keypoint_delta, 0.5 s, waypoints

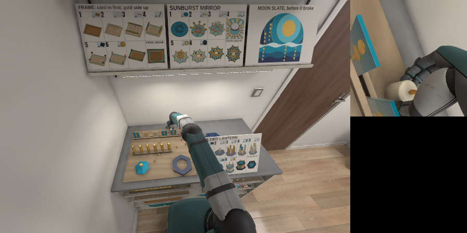R -27 839 728, 23 96 -12, -50 22 83, 31, tips 16 25 124, 24 71 125, 6 71 125. Base. Camera 1706, 0 68 74, 100 0 0

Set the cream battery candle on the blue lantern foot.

R512444497491504512507497488t501517496i499489498m500491498 B500500500
